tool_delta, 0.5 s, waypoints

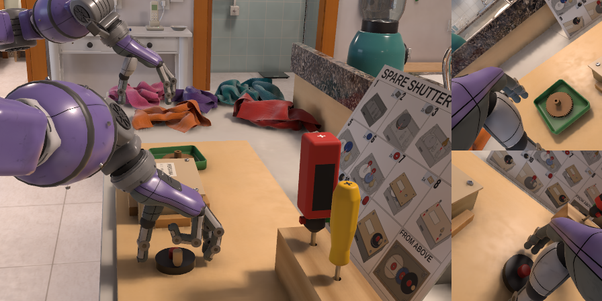R -59 414 714, 0 100 -1, 98 0 20, 81, tips 15 -3 125, 24 94 125, 6 93 126, -10 40 67. L -166 296 1164, 0 100 0, -98 0 -18, 85, tips 15 3 124, 21 -96 126, 4 -97 125, -12 -98 122. Base. Camera 445, 1 33 94, 100 -3 0

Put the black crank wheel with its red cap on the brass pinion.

R501499506500500500493t500504500i500498500m500497500r500500500 L500500500500500500499t500499500i500500500m500500500r500500500 B500500500
